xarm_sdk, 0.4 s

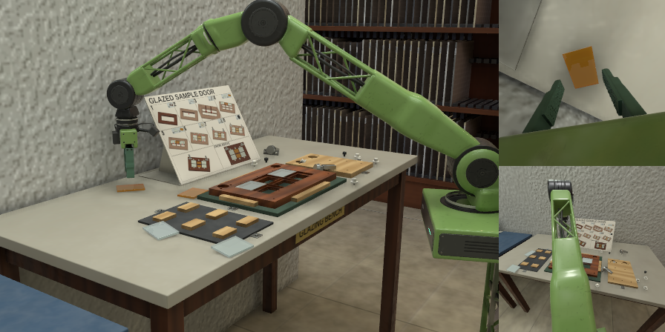R 1055 20 39, 0 0 -100, -45 89 0, 68. Base. Camera 364 1616 497, 19 -95 -25, -98 -20 0
arm.set_servo_cartesian([1055.4, 19.8, 39.0, -180.0, 0.1, -153.3])
arm.set_gripper_position(558)
base.move(0.0, 0.0, 0.0)

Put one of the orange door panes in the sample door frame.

arm.set_servo_cartesian([1054.8, 20.4, 15.7, -180.0, 0.1, -153.3])
base.move(-0.1, -0.2, 0.0)
